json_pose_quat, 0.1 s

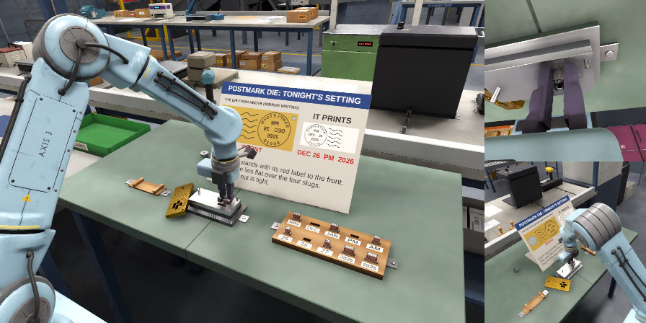R 544 -89 50, 0 1 -100, 1 -100 -1, 12. Base. Camera -10 -473 542, 74 45 -51, 49 -87 -6
{"arm": {"position": [0.544, -0.089, 0.050], "rotation": [0.004, -1.000, -0.003, 0.001], "gripper": 0.012}, "base": [0.000, 0.000, 0.000]}

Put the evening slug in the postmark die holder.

{"arm": {"position": [0.544, -0.089, 0.048], "rotation": [0.003, -1.000, -0.003, 0.002], "gripper": 0.027}}
